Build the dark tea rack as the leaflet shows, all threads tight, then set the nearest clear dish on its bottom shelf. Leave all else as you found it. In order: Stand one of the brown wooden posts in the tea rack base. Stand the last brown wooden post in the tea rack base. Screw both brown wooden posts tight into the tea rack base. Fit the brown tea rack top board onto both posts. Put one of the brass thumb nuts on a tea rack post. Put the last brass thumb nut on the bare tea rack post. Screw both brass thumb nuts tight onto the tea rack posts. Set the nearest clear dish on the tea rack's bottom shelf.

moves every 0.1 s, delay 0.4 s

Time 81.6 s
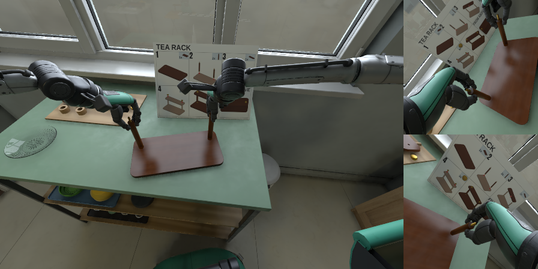C548 R512589350500600500500500600010t514533624i524559626m505557625r490543556l478542551e591522299 L445590339500600499444499417011t515467624i524441626m507442625r490457556l478458551e385516254 E489541

R500500499499558500500e450496511 L501500501500559500500
R500500499499556499500e451486506 L501500501500557500500
R500500499499547499500e458482502 L501499500500547501500
R500500500500534499500e470489500 L501499500500534501500
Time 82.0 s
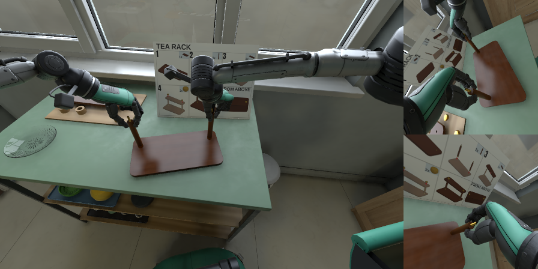C548 R512589350500600501558500581010t514533624i524559626m505557625r490543556l478542551e577522306 L445589339499600499406499465011t515467624i525441626m507442625r490457556l478458551e387530259 E489541

R501499500500518500500 L500499500500518501500
hold
L500499499500501502500t501489496i498508497m499504498
Lt501491497i498507498m500503499
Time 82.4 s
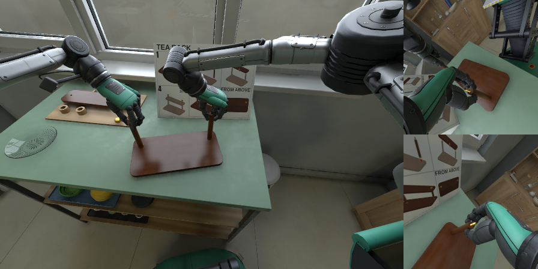C548 R512590350501600501598499519010t514533624i524559626m506556625r490543556l478542551e559519309 L446590340501600500408501539011t515467624i525441626m507442625r490457556l478458551e401534274 E489541

hold
Rt503510497i499493498m500498499 Lt501493498i499505498m500502499
R500500500t501503499i500498499m500499499 L499499500t500498500i500502500m500501500
R500500501499498501500t500499500i500501500m500501500 L498499500500498500500t500501500i500499500m499500500
